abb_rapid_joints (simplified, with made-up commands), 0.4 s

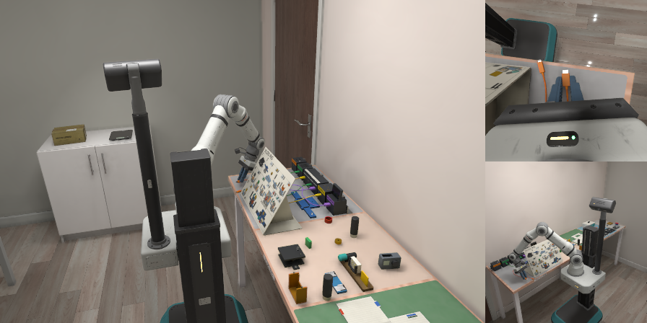R joints 45 41 99 16 64 -158, 435 -292 42, -10 44 -89, 97 22 0, 14. Torso joints 453. Base. Camera -1306 58 900, 90 -19 -39, -22 -98 -3
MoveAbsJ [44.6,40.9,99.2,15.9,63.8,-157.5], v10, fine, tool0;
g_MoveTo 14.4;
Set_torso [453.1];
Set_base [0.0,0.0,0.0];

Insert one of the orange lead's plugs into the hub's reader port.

MoveAbsJ [46.5,36.8,99.0,19.6,66.7,-149.9], v150, fine, tool0;
g_MoveTo 0.1;
